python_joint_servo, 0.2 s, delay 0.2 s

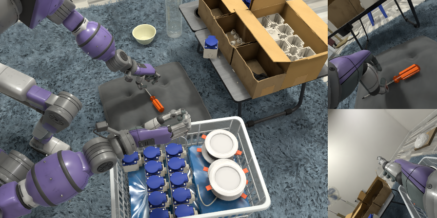R joints 63 12 -54 97 -159 6 -92, 529 197 508, -4 100 0, 100 4 0, 0, tips 65 96 79, 23 80 105, 5 84 111, -13 78 106. L joints 12 35 -4 72 -30 -24 113, 271 495 125, 8 -4 -100, -54 -84 -1, 13, tips 17 -27 107, 17 -67 108, 6 -43 74, -10 -40 66. Torso joints 22. Camera 751 -225 1166, -29 50 -82, 89 44 -4
right.servo_j([1.095, 0.204, -0.945, 1.693, -2.770, 0.108, -1.607])
right.gripper.move(0.000)
right.move_thumb(0.065, 0.096, 0.079)
right.move_index(0.023, 0.080, 0.105)
right.move_middle(0.005, 0.084, 0.111)
right.move_ring(-0.013, 0.078, 0.106)
left.servo_j([0.214, 0.611, -0.069, 1.249, -0.520, -0.413, 1.979])
left.gripper.move(0.013)
left.move_thumb(0.017, -0.027, 0.107)
left.move_index(0.017, -0.067, 0.108)
left.move_middle(0.006, -0.043, 0.074)
left.move_ring(-0.010, -0.040, 0.066)
torso.move(0.022)

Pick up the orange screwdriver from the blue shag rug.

right.servo_j([1.095, 0.204, -0.946, 1.693, -2.769, 0.107, -1.606])
right.move_thumb(0.064, 0.096, 0.079)
right.move_ring(-0.013, 0.079, 0.106)
left.servo_j([0.330, 0.515, -0.036, 1.045, -0.662, -0.303, 1.990])
left.move_thumb(0.017, -0.026, 0.106)
left.move_ring(-0.010, -0.040, 0.067)
